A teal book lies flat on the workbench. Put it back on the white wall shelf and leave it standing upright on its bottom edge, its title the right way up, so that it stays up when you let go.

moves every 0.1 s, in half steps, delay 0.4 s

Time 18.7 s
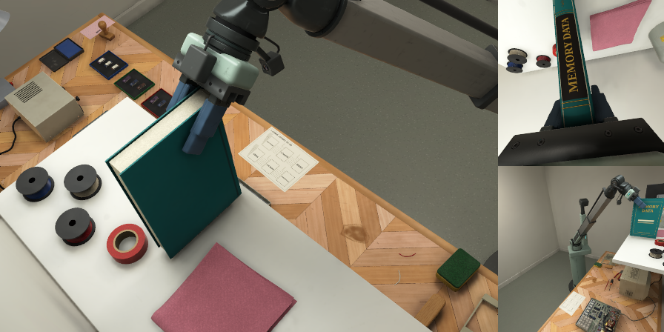C554 R463635351446564446571500430036e513614387

R502508501
R502508501
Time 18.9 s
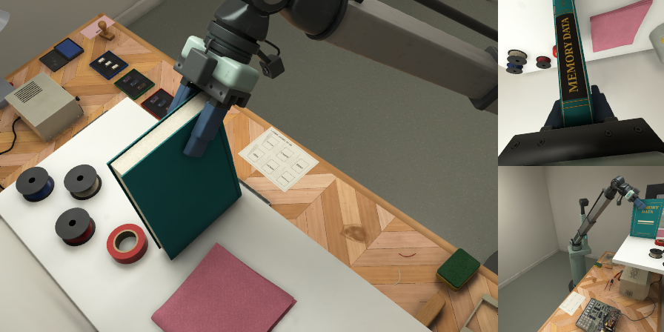C554 R463637351446564446571500430036e513615387

R500510500
R500496500499500502500
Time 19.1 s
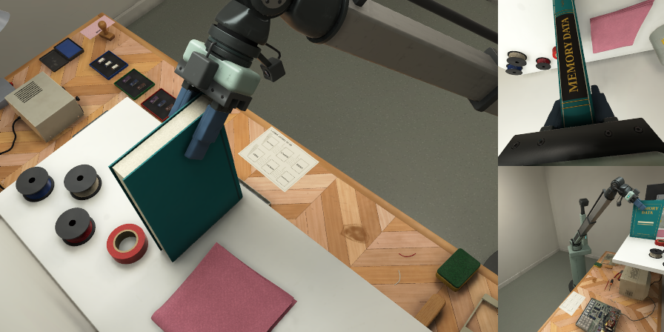C554 R463638351446564446571500430036e513616387

hold
hold
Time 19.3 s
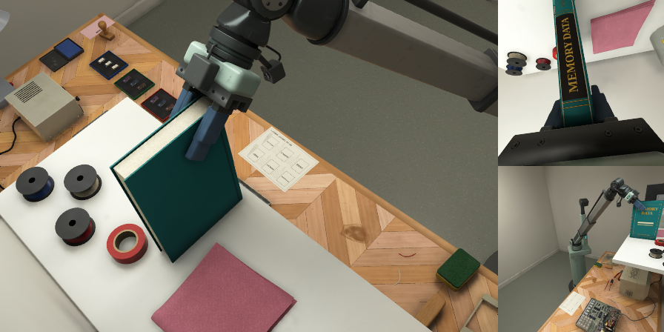C554 R463639351446564445571500430037e513617387

hold
hold
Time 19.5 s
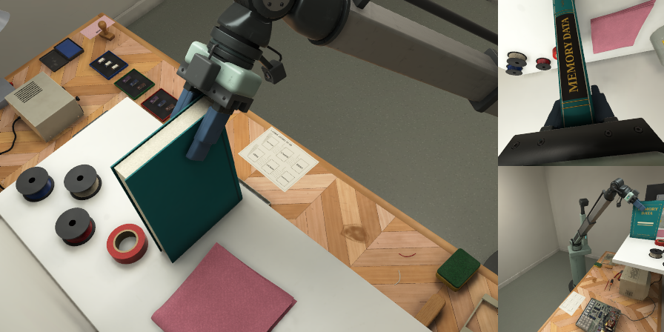C554 R463639352446564445571500430037e514618387

hold
R500500500501500498513
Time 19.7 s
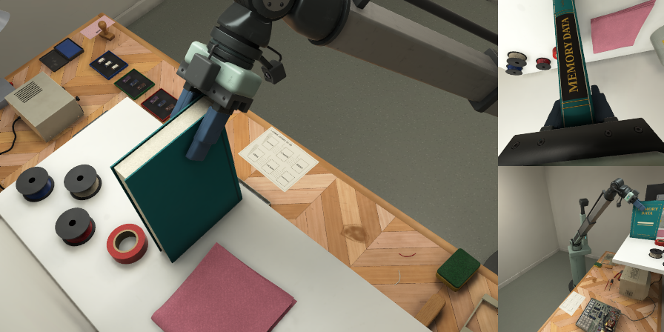C554 R463639351446564445571500430037e514618387

hold
hold
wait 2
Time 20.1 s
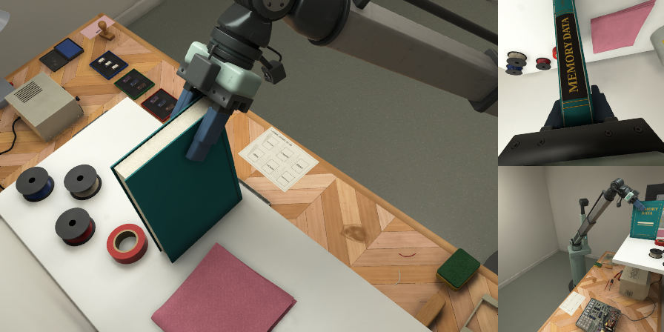C554 R463639351446564445571500430036e514618387

hold
R500502500500500500514
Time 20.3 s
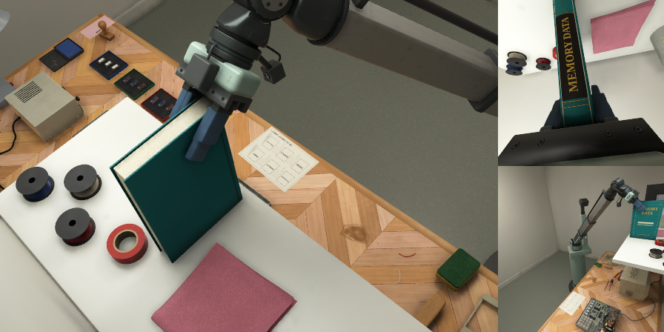C554 R463639351446564445571500430042e513617387

R510502510
R522500524500500500536
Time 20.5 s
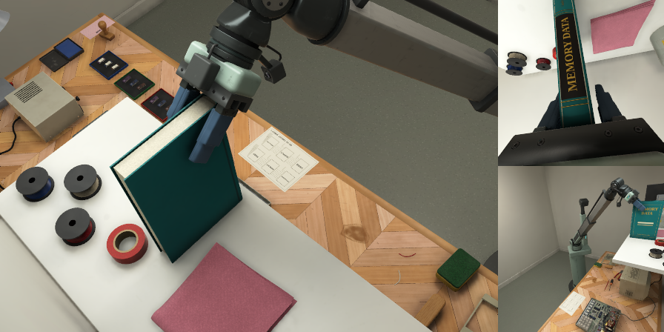C554 R463639351446564446571500430050e513617387

R540500540
R550500550
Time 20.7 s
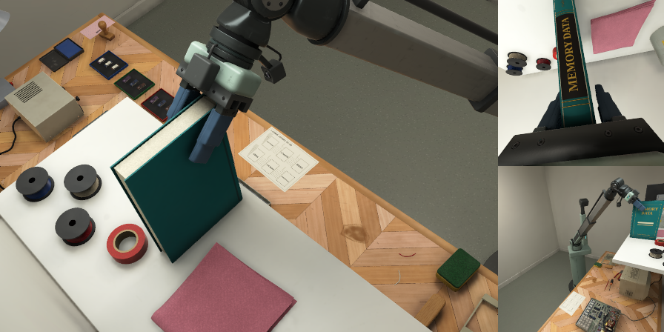C554 R463639351446564446571500430054e513617387

R561500563
R564500568
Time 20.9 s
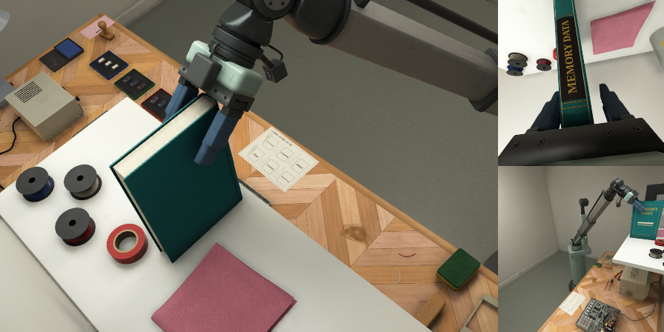C554 R465639353446564446571500430068e514618388

R567502565
R563500562
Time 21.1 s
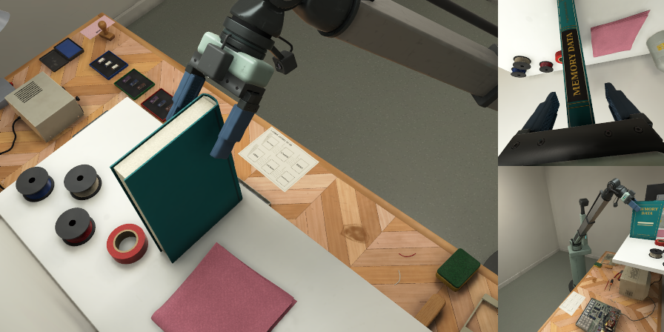C554 R469639357446564446571500430086e517618391

R554500555
R544500545
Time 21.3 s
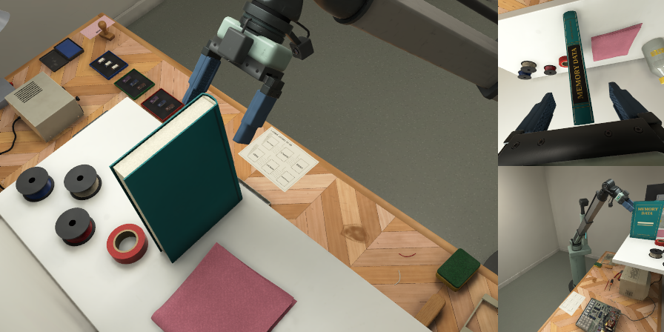C554 R475639364446564446571500430094e523618397

R525500526
hold
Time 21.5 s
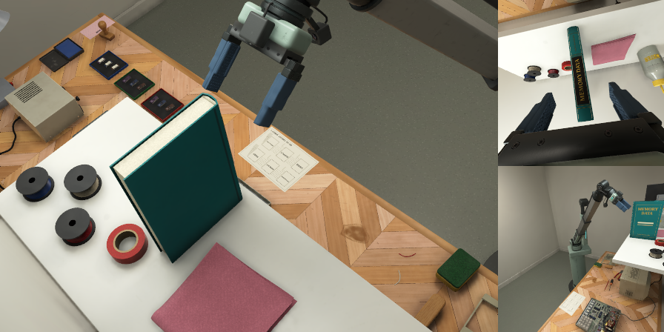C554 R482639370446564446571500430094e530618403

hold
hold
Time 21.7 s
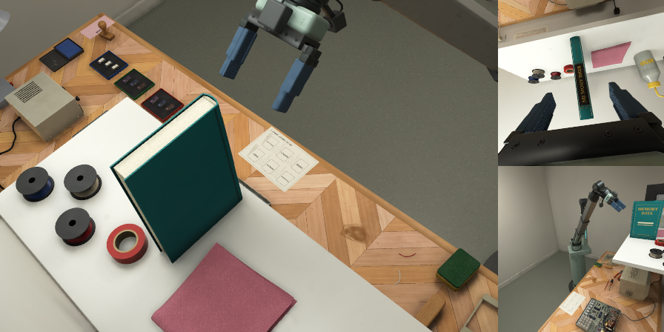C554 R487639376446564446571500430094e536619409

hold
hold
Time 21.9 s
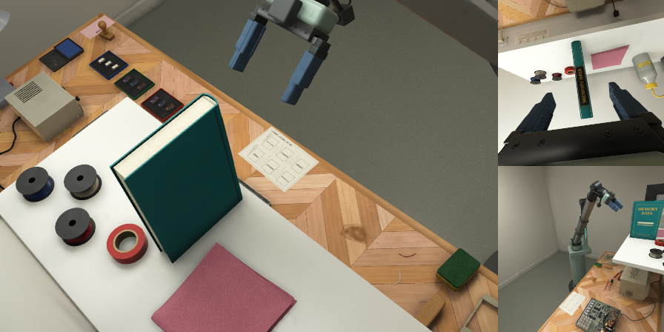C554 R490639378446564446571500430094e539619412

hold
R498502499
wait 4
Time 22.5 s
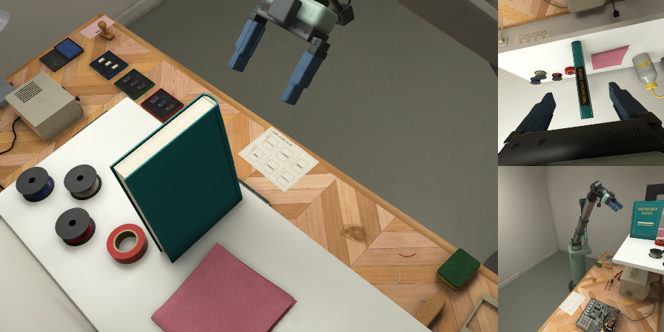C554 R490639378446564446571500430094e539619412

hold
hold
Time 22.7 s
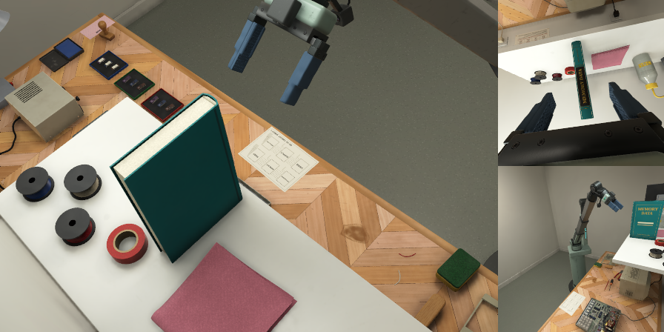C554 R489639378446564446571500430094e539619411

hold
hold
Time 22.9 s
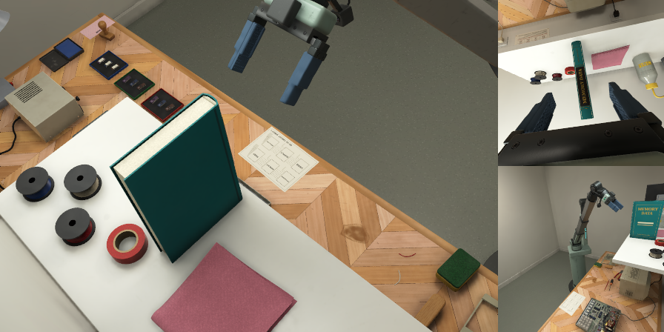C554 R489639378446564446571500430094e539619411

hold
hold
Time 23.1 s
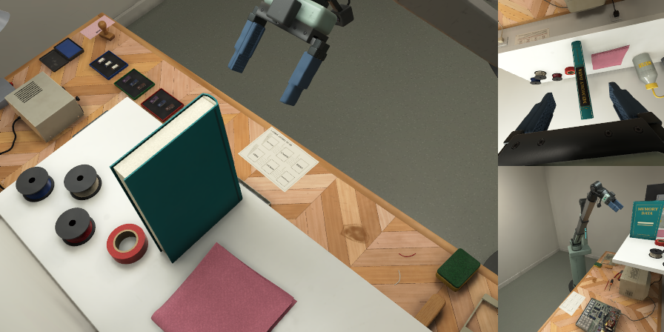C554 R489639378446564446571500430094e539619411

hold
hold
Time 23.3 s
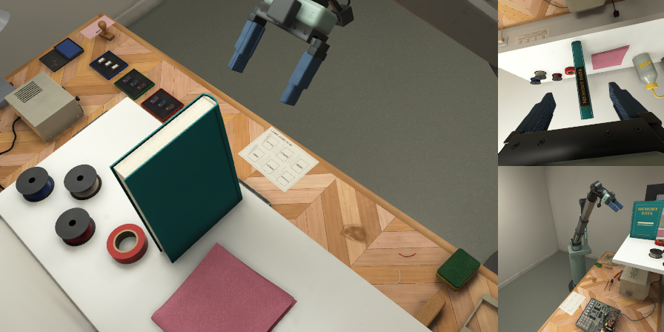C554 R489639378446564446571500430094e539619411

hold
hold
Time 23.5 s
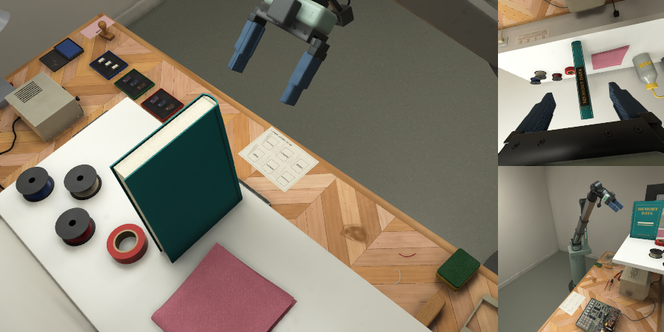C554 R489639378446564446571500430094e539619411

done
